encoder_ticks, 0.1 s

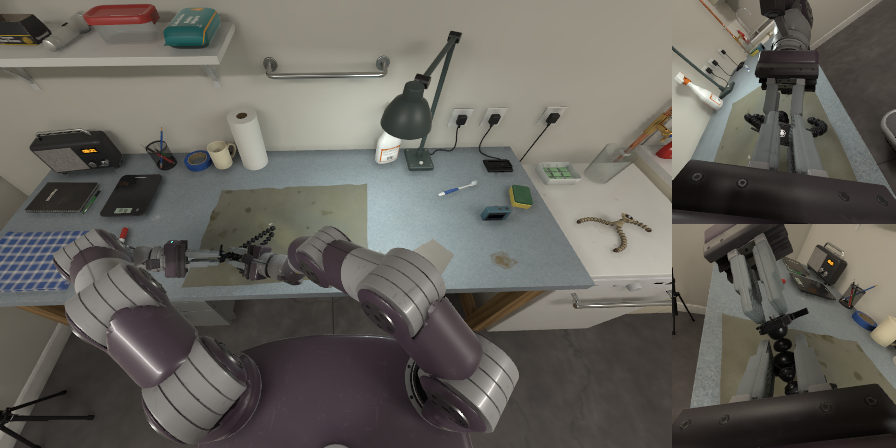R joints -45 58 49 52 154 55 -25, 433 300 108, 38 89 -27, 82 -19 55, 26. L joints 49 69 26 52 -132 -97 156, 410 338 139, 13 -95 -27, -68 11 -73, 15. Torso joints 898. Camera 16 2 844, 58 -2 -81, -3 -100 0
1534,2703,2606,2641,3804,2676,1761,26,2600,2837,2339,2641,541,949,3819,15,898

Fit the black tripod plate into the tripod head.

1534,2703,2606,2640,3803,2677,1761,0,2604,2833,2338,2641,532,946,3813,20,898
